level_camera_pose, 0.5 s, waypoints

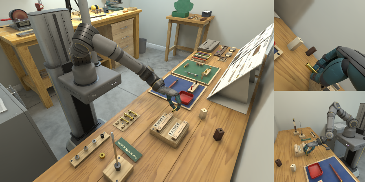R 176 495 531, 31 86 -40, 64 -50 -59, 6, tips 13 29 104, 18 48 105, 3 49 105. Base. Camera 552, -1 60 80, 100 1 0
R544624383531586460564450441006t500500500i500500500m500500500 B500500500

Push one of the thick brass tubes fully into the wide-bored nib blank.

R544626381527586457562450439000t500504499i500498499m500499500
